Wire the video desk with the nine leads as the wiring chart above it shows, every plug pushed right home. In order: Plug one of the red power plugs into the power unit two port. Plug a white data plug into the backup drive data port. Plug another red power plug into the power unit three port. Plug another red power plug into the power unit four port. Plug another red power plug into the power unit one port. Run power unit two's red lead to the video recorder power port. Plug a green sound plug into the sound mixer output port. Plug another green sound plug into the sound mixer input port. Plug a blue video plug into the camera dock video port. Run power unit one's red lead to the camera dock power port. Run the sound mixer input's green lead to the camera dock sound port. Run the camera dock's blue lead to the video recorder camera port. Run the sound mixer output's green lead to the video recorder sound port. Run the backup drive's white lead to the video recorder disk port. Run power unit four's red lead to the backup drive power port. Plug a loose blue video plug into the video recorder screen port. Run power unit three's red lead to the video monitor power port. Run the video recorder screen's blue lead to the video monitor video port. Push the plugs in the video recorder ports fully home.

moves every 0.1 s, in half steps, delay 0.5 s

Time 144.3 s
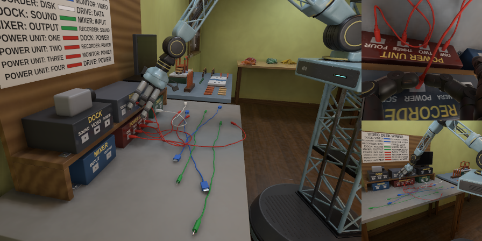C521 R462573482452587488501487401006t500483656i530598675m500513659r470595676e568424505

Rt500496500m500503500
Rt500499501i500509495m500503501r500510495
R502496501i500516490r500516491
R510484499t500500502i500520487r500517490
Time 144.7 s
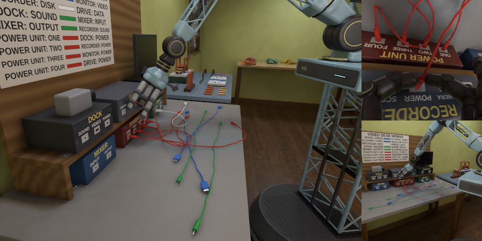C521 R461573482452587488502487401011t500481655i530598675m500515658r470595676e568424506

R520468493i500515489m500502501r500515490
R534454480501490498500i500511491r500512492
R544452463501478498500r500509493
R544476442502468497500i500504496r500506495
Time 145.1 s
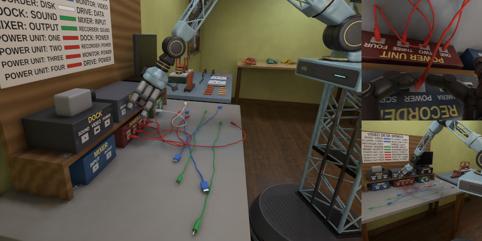C521 R461573482452587488502487401017t500478656i530602673m500518659r470600673e567424506

R539508423502462497500i500502498
R534536411500460496500i500502499r500503498
R533544410499460497500
R536544408501460498500
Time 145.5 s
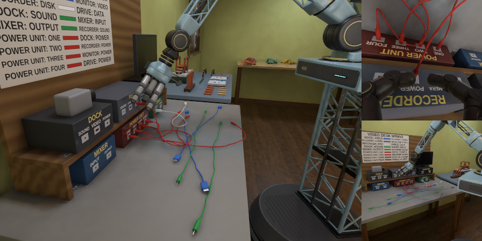C521 R466566479453587486506488401019t500478658i530621660m500520659r470620661e572419506

R540546405502462497500
R545546406502462497500
R545542408501460498500
R549536410501460498500e472544496
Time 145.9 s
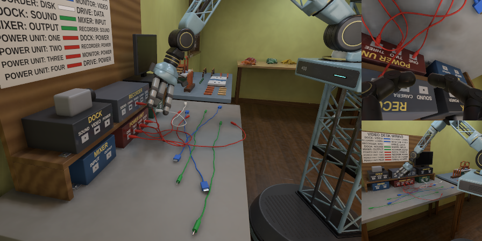C521 R476569460461588474536489407019t500478658i530625656m500520660r470625657e571421513

R549532410501462498500e474542490
R548526412501462498500e475542491
R546520416501460498500
R544518419503460499500
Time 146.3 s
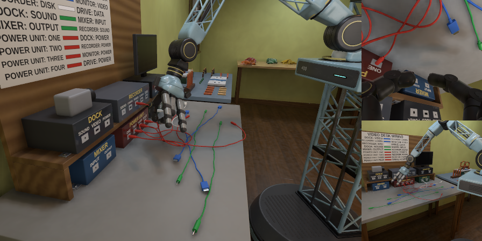C521 R485579440471590466560490421019t500478658i530625657m500520660r470625657e564430512

R543522421503462499500
R538530425503462499500
R532542435503464499500
R522554457501472498500
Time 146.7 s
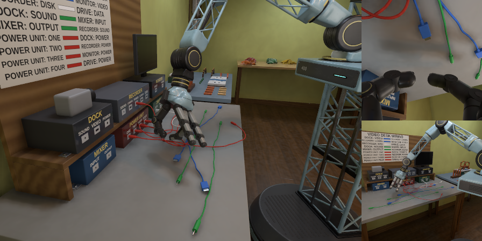C521 R495585421483590461580490441019t500478658i530625657m500520660r470625657e559439509

R513556477501482498500
R504536493500492500500
R501512498
hold
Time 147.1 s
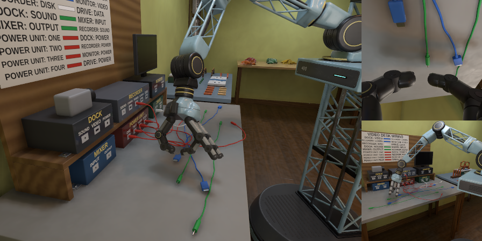C521 R503591406494592460594491466019t500478658i530625657m500520660r470625657e554450505

R499500502500500500500
hold
R500502500
R502516501
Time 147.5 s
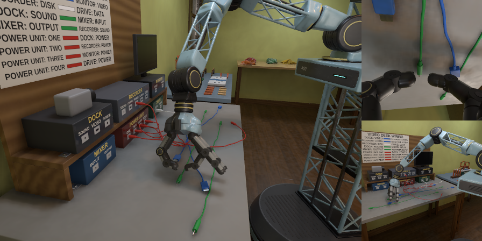C521 R505599402498592460596490474019t500478658i530625657m500520660r470625657e551458504

R502532501
R502538501
R500532500
R500520500
